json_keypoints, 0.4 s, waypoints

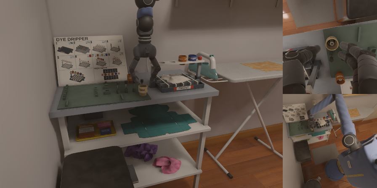R 267 -880 97, 0 -1 -100, 95 -31 0, 53, tips 0 -39 177, 15 37 178, -15 36 178. Base. Camera 619 -34 402, -34 -86 -39, -93 37 0
{"arm": {"points": [266.8, -878.8, 216.6, 232.1, -868.9, 96.5, 301.3, -891.3, 96.6], "thumb": [0.0, -38.5, 176.9], "index": [15.2, 37.1, 178.4], "middle": [-15.2, 36.5, 177.9]}, "base": [0.0, 0.0, 0.000]}

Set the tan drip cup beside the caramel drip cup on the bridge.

{"arm": {"points": [273.2, -875.9, 205.9, 238.2, -866.5, 85.8, 307.7, -887.6, 85.9], "thumb": [0.0, -38.9, 176.9], "index": [15.2, 37.2, 178.3], "middle": [-15.2, 36.2, 177.9]}}
